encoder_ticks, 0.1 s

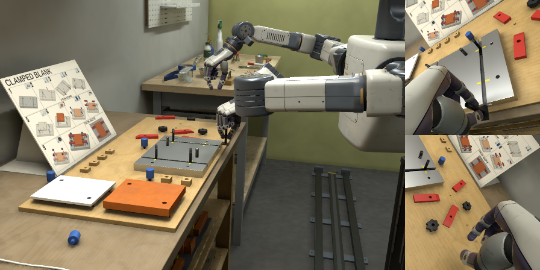R joints 73 92 -62 104 98 -63 -9, 483 -468 176, 0 0 -100, 94 34 0, 7, tips 15 31 125, 15 62 126, 6 43 74, -10 40 66, -21 40 59. L joints 83 -14 -93 91 45 -102 108, 444 -197 71, 7 -2 -100, -99 -10 -7, 0, tips 15 -38 124, 16 -57 125, 6 -44 65, -10 -42 57, -22 -41 52. Torso joints 667. Base. Camera 493 1222 494, 2 -96 -29, -100 -3 3
2877,3097,1337,3232,3167,1329,1949,7,15,31,125,15,62,126,6,43,74,-10,40,66,-21,40,59,2996,1890,987,3088,2554,893,3278,0,15,-38,124,16,-57,125,6,-44,65,-10,-42,57,-22,-41,52,667,0,0,2048

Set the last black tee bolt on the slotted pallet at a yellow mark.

2877,3097,1337,3232,3167,1329,1949,7,15,31,125,15,62,126,6,43,73,-10,40,66,-21,40,58,2991,1889,982,3083,2550,899,3277,0,16,-43,122,16,-52,123,6,-44,64,-10,-41,58,-21,-41,52,667,0,0,2048
